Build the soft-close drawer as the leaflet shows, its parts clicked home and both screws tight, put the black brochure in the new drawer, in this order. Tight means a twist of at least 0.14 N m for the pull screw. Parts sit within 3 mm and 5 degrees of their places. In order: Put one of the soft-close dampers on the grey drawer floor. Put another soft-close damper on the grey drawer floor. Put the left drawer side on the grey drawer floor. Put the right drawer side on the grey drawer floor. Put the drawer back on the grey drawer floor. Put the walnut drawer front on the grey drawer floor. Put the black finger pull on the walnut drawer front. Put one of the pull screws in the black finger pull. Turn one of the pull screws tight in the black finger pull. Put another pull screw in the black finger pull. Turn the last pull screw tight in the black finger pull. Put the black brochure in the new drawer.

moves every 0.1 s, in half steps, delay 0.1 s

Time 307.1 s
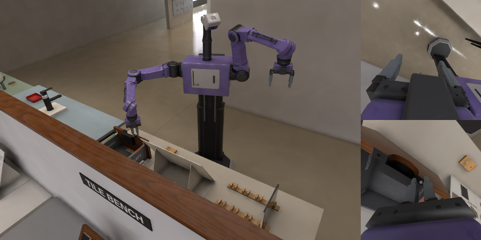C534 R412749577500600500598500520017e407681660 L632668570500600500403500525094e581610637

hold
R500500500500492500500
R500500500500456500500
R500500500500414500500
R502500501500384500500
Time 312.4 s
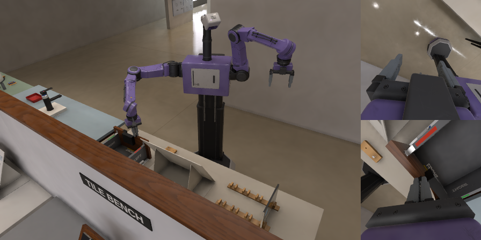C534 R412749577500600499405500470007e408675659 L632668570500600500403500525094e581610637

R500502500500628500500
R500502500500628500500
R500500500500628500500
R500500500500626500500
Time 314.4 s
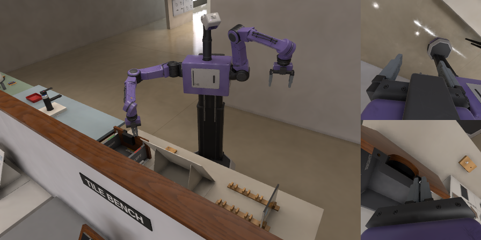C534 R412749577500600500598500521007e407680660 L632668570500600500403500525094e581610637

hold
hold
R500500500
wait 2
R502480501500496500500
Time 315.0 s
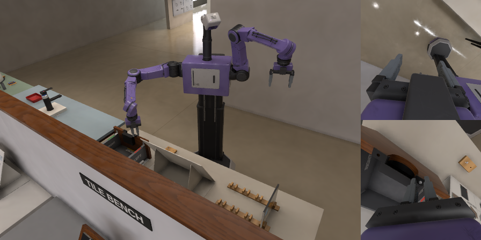C534 R412749577500600500598500521020e407680660 L632668570500600500403500525094e581610637

R506458500500488500500
R519436501500464500500
R533430502500440500506
R545432505500420500500
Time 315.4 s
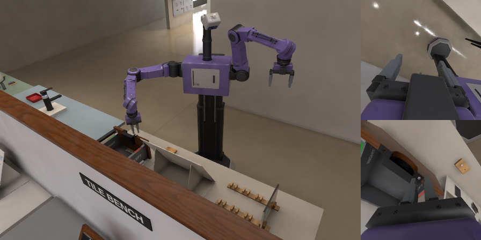C534 R415740577500600500592500539026e407677660 L632668570500600500403500525094e581610637

R549444506500412500500
R551468507500408500500e501492496
R552492505500408500500
R552518505502408501500
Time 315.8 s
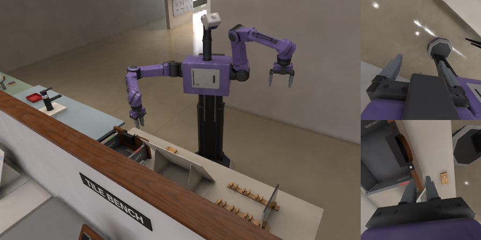C534 R424733578500600499557501582026e407674661 L632668570500600500403500525094e581610637

R552538505503408499500
R554550506503408499500
R554554506501408498500
R555556507498408499500
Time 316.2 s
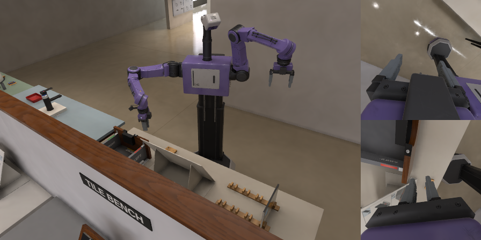C534 R433741579500600501503499600026e408675658 L632668570500600500403500525094e581610637

R554556506498408499500
R554556506500408500500
R554556506500408500500
R554556506500408500500
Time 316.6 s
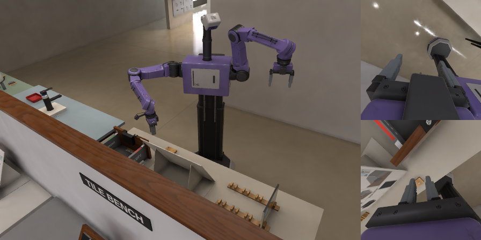C534 R443751580500600500448500585026e409677654 L632668570500600500403500525094e581610637

R554556506498408499500
R554556506498408499500
R554554504498408499500e514516469
R554556506500408500500e517518468
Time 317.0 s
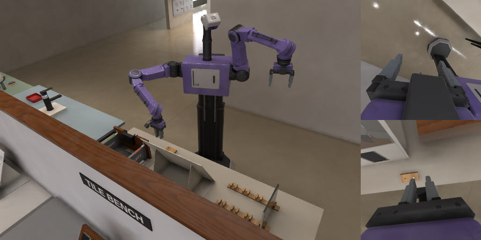C534 R453761581500600500410500543026e412679649 L632668570500600500403500525094e581610637

R554556506500410500500e516518470
R547558506500420500500e519518467
R539558504500434500500e517522472
R525556503500458500500e515526478
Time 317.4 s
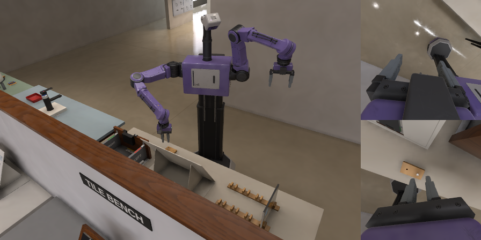C534 R461772582499600500400499493026e415682643 L632668570500600500403500525094e581610637

R512550502499478497500e509522488
R504534501
hold
R500504500
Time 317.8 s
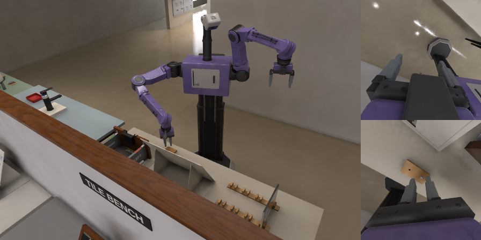C534 R463778582501600500401501483026e416686641 L632668570500600500403500525094e581610637

hold
hold
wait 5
R499512502
R500524504
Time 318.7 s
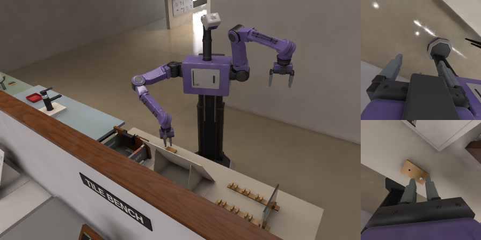C534 R463779582501600500401501483026e416686641 L632668570500600500403500525094e581610637

R500532504
R501530503
R499522502
hold
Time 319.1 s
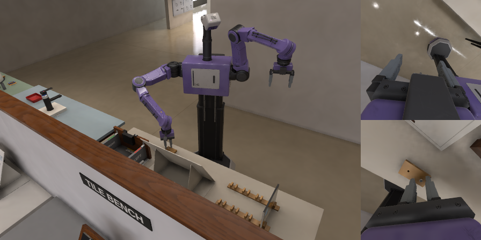C534 R463784583501600500401501483026e417688640 L632668570500600500403500525094e581610637

hold
R500500500500500500474
hold
hold
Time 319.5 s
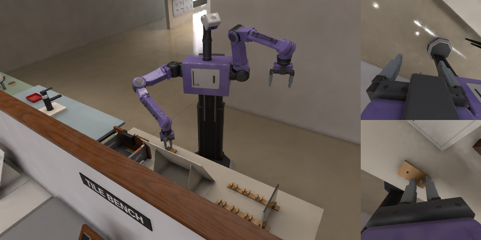C534 R463785583501600500401501483011e417688640 L632668570500600500403500525094e581610637

hold
R500498500
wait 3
R497478501
R493458502500496500500
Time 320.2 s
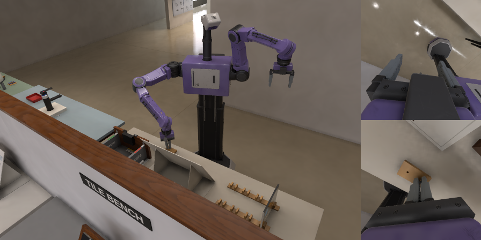C534 R463784583501600500401501483008e417688641 L632668570500600500403500525094e581610637

R480440503500486500500
R462438504502472501500
R437436508502454501500
R417432510502440501500
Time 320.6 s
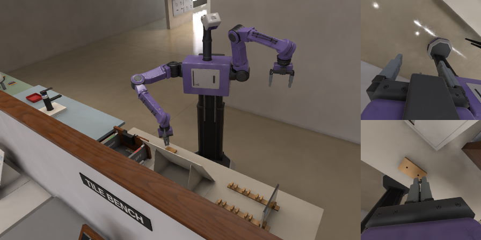C534 R458774583500600500404500472008e413681646 L632668570500600500403500525094e581610637

R402430513500430500500
R396428513500428500500
R396428513500426500500
R396428513502426501500
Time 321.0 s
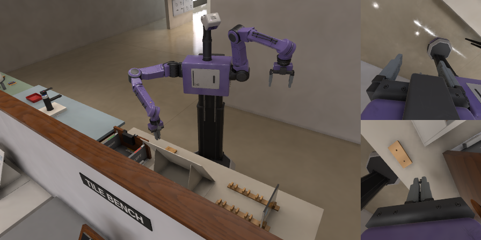C534 R441761585501600499424500435008e408675658 L632668570500600500403500525094e581610637

R396428513502426501500
R396428513502426501500
R396426513501426503500
R396428513501426503500
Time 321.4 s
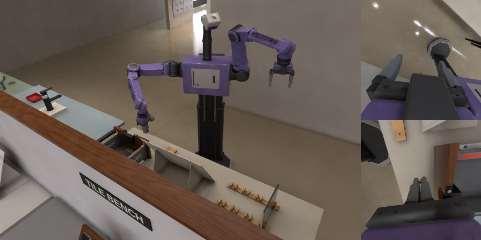C534 R423748588501600500461500408008e406671669 L632668570500600500403500525094e581610637

R394434514501426503500e496494533
R392444514502426501500e497500525
R394462512502430501500e499498514
R401482511502438501500e500500506
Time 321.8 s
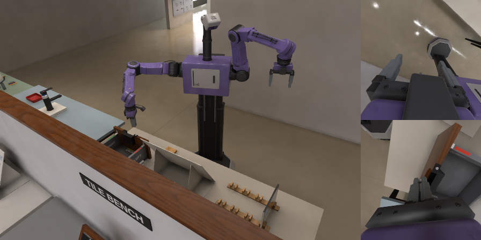C534 R404737590501600500506500400008e405671674 L632668570500600500403500525094e581610637

R424502509501454503500
R446514507499468502500
R471524504499482502500
R484530502500490500500
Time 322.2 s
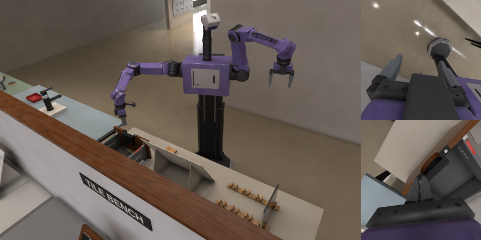C534 R391737592500600500533500406008e405671674 L632668570500600500403500525094e581610637

R493524502
hold
R500502500
hold
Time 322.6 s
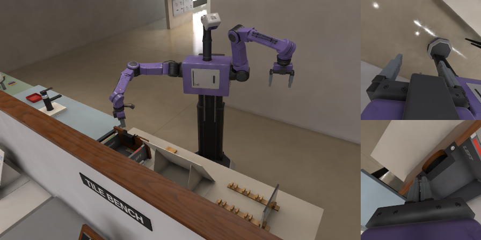C534 R390741592500600500536500407008e405672673 L632668570500600500403500525094e581610637

hold
hold
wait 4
R500512500
R500524500
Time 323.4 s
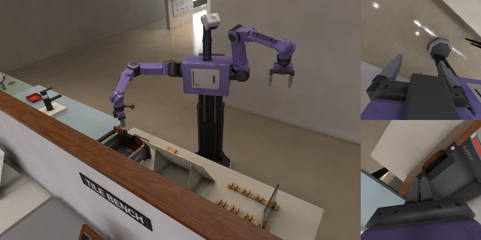C534 R390741592500600500536500407008e405672673 L632668570500600500403500525094e581610637

R500530500
R500524500499500502500
R500514500
hold
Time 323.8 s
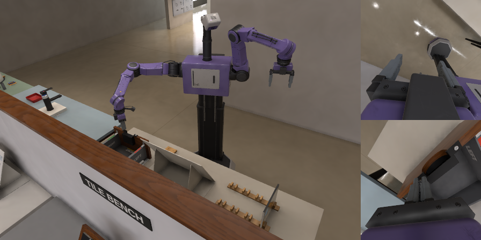C534 R390746592500600500536500407008e405673673 L632668570500600500403500525094e581610637

R500502500
hold
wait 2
R502502501
R502506501
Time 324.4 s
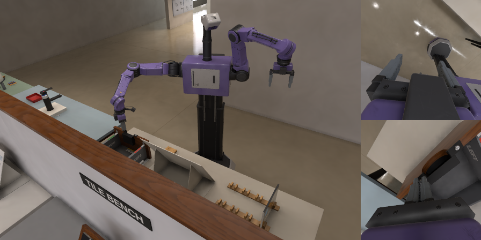C534 R390746592500600500536500407008e405673673 L632668570500600500403500525094e581610637

R501512503
R500514500
R500516500
hold
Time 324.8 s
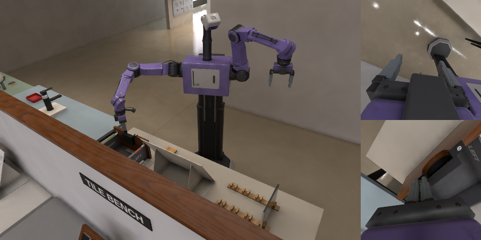C534 R390748592499600500536500407008e405673672 L632668570500600500403500525094e581610637

hold
hold
R502502501499544497500
R500502500499588497500
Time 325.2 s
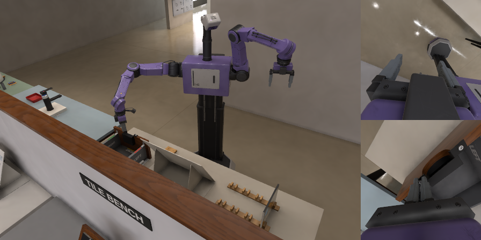C534 R390749592499600500531500405008e405674672 L632668570500600500403500525094e581610637

R500502500499620497500
R500502500500626500500
R501502498500628500500
R501502498500628500500
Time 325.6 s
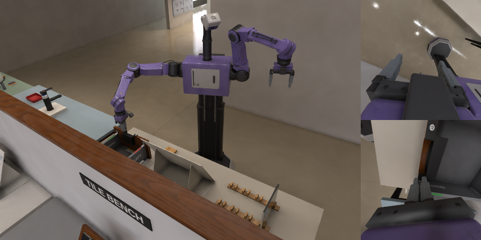C534 R390749592500600500457500410008e405674672 L632668570500600500403500525094e581610637

R501502498498628499500
R501502498498628499500
R501502498498628499500
R501502498500628500500
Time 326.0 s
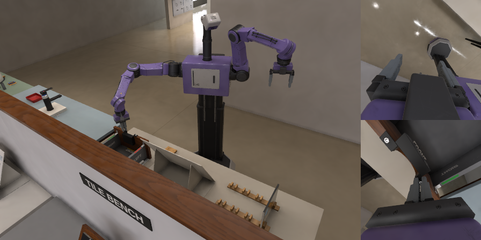C534 R390749592500600500406500467008e405674673 L632668570500600500403500525094e581610637

R501502498500626500500
R501502498500626500500
R501502498498628499500
R501502498498628499500
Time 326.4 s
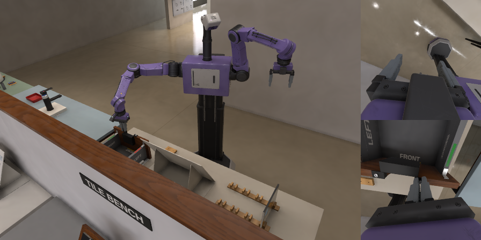C534 R390749592500600500410500544008e405675673 L632668570500600500403500525094e581610637

R499502497498628499500
R499502497500628500500
R499502497500628500500
R499502497500628500500e499508502
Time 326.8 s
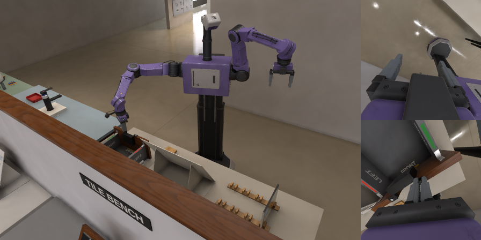C534 R390749592500600500468500595008e405675673 L632668570500600500403500525094e581610637

R499502497500628500500
R498502499498628499500
R498502499498628499500
R498502499500626500500
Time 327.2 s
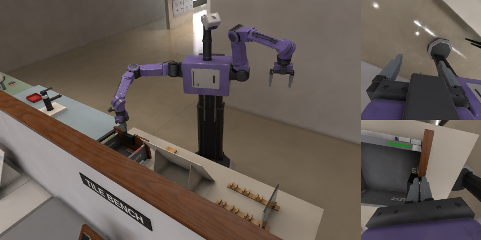C534 R390749592500600499545501589008e405676673 L632668570500600500403500525094e581610637

R500502500500626500500
R500502500500626500500
R500500500500628500500
R500500500500620500500
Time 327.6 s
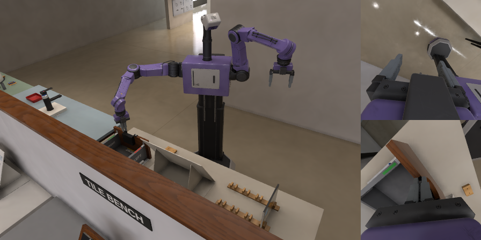C534 R390749592499600500595501531008e405677673 L632668570500600500403500525094e581610637

R500500500498584499500
hold
hold
hold
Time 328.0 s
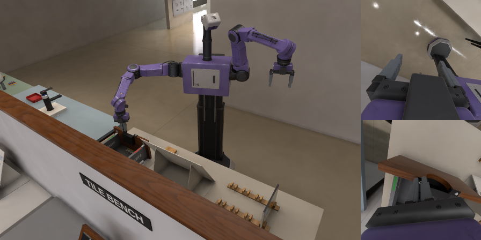C534 R390749592499600499600501494008e405677673 L632668570500600500403500525094e581610637

hold
R500500500500500500510
R500500500500500500509
hold
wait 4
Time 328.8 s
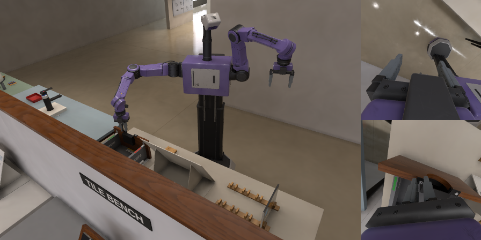C534 R390749592499600499600501494017e405677673 L632668570500600500403500525094e581610637

hold
R500500500500476500500
R500500500500434500500
R500498500502396501500
R500498500502378501500
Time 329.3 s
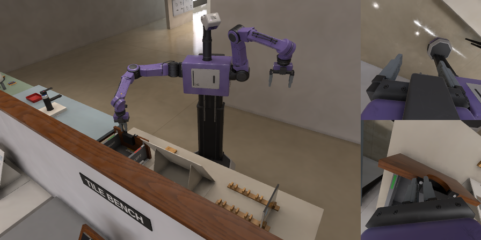C534 R390749592500600499598501518017e405677673 L632668570500600500403500525094e581610637

R500500500502372501500
R500500500500372500500e499504502
R502500501500372500500
R502500501500372500500
